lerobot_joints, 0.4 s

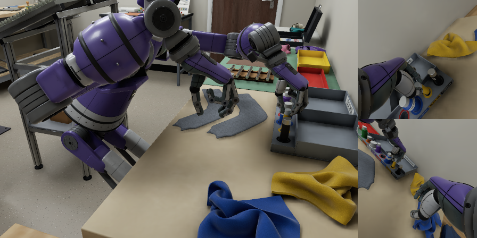R joints 137 100 -69 123 99 -83 12, 391 -380 184, 0 0 -100, 97 22 0, 32, tips 15 23 125, 23 70 125, 6 70 126, -10 41 66. L joints 119 2 -71 82 51 -86 53, 582 -134 96, 0 0 -100, -94 34 0, 11, tips 15 -33 124, 23 -58 125, 6 -61 126, -10 -43 56. Torso joints 302. Base. Camera 473 -967 455, -23 86 -45, 97 26 0
{"right_j1.pos": 137.3, "right_j2.pos": 99.8, "right_j3.pos": -69.2, "right_j4.pos": 122.7, "right_j5.pos": 99.1, "right_j6.pos": -82.9, "right_j7.pos": 12.3, "right_grip.pos": 34, "right_thumb_x.pos": 14.7, "right_thumb_y.pos": 22.9, "right_thumb_z.pos": 124.7, "right_index_x.pos": 23.3, "right_index_y.pos": 69.8, "right_index_z.pos": 125.3, "right_middle_x.pos": 5.9, "right_middle_y.pos": 70.4, "right_middle_z.pos": 125.5, "right_ring_x.pos": -9.8, "right_ring_y.pos": 40.6, "right_ring_z.pos": 66.1, "left_j1.pos": 118.7, "left_j2.pos": 2.4, "left_j3.pos": -70.7, "left_j4.pos": 82.1, "left_j5.pos": 50.7, "left_j6.pos": -86.4, "left_j7.pos": 53.2, "left_grip.pos": 12, "left_thumb_x.pos": 14.8, "left_thumb_y.pos": -33.0, "left_thumb_z.pos": 124.4, "left_index_x.pos": 23.5, "left_index_y.pos": -58.0, "left_index_z.pos": 125.0, "left_middle_x.pos": 5.8, "left_middle_y.pos": -60.5, "left_middle_z.pos": 125.7, "left_ring_x.pos": -10.0, "left_ring_y.pos": -42.8, "left_ring_z.pos": 55.6, "t1.pos": 301.6, "forward.pos": 0.0, "left.pos": 0.0, "turn_left.pos": 0.0}

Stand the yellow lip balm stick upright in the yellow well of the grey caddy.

{"right_j1.pos": 137.3, "right_j2.pos": 99.8, "right_j3.pos": -69.2, "right_j4.pos": 122.7, "right_j5.pos": 99.1, "right_j6.pos": -82.9, "right_j7.pos": 12.3, "right_grip.pos": 33, "right_thumb_x.pos": 14.8, "right_thumb_y.pos": 22.9, "right_thumb_z.pos": 124.7, "right_index_x.pos": 23.2, "right_index_y.pos": 69.8, "right_index_z.pos": 125.3, "right_middle_x.pos": 5.9, "right_middle_y.pos": 70.6, "right_middle_z.pos": 125.6, "right_ring_x.pos": -9.8, "right_ring_y.pos": 40.5, "right_ring_z.pos": 65.5, "left_j1.pos": 118.0, "left_j2.pos": 2.5, "left_j3.pos": -71.1, "left_j4.pos": 82.4, "left_j5.pos": 50.0, "left_j6.pos": -85.9, "left_j7.pos": 53.5, "left_grip.pos": 0, "left_thumb_x.pos": 15.0, "left_thumb_y.pos": -47.7, "left_thumb_z.pos": 119.5, "left_index_x.pos": 22.9, "left_index_y.pos": -51.8, "left_index_z.pos": 122.9, "left_middle_x.pos": 6.1, "left_middle_y.pos": -52.4, "left_middle_z.pos": 122.6, "left_ring_x.pos": -9.9, "left_ring_y.pos": -42.1, "left_ring_z.pos": 56.0, "t1.pos": 301.6, "forward.pos": -0.1, "left.pos": -0.2, "turn_left.pos": 0.0}
